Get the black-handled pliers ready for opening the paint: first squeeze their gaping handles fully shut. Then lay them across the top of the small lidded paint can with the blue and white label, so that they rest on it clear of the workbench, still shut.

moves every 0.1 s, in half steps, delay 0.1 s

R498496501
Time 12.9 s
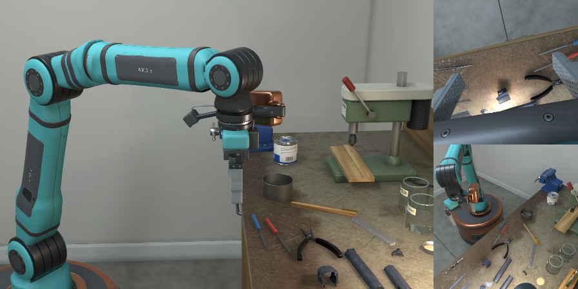C521 R507620495500600500498500600110

R505498509497494499500
R516502516493486500500
R532508530486474499500
R547514540479462501500
R555518546473452502500
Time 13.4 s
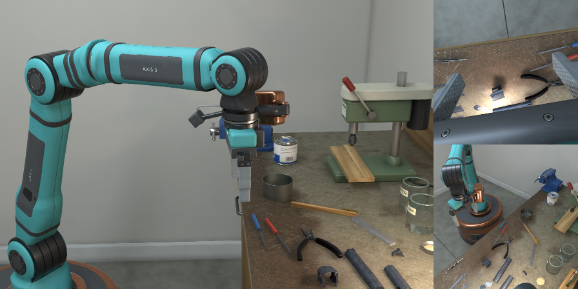C521 R512621499500600493485507599110

R560520550470444504482
R559522548469442507500
R558522547468442510500
R554522544468442512500
R552522544467442515500
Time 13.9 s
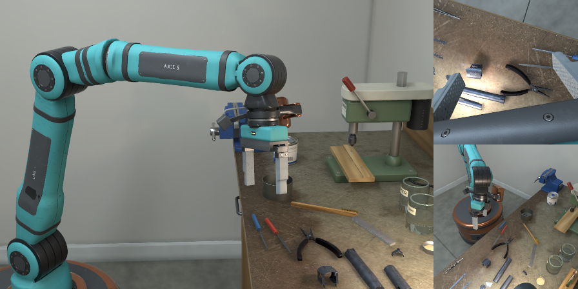C521 R525627509502596471444526579109

R549522543466444518500
R550524540467446519500
R550526540467446522500
R550528540466448525500
R551532542466448529500
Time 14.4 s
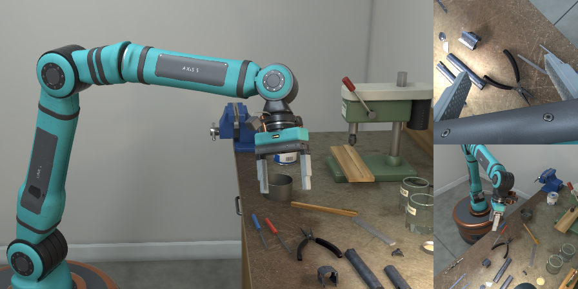C521 R536633518505586449414529541092

R551536542466452532500
R550542537467454534500
R548548537467456534500
R542550528470460532500
R534554522473468528500
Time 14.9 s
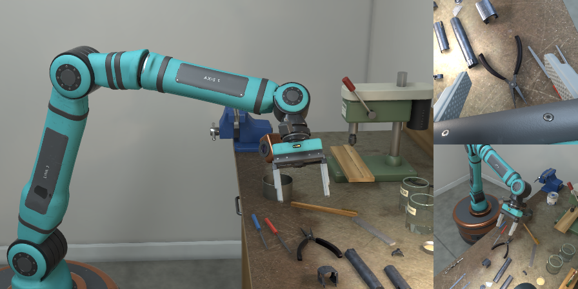C521 R548643526506572431401510502092

R524548509480478521500
R512540504488486512500
R504524500496494505500
R499512498
hold
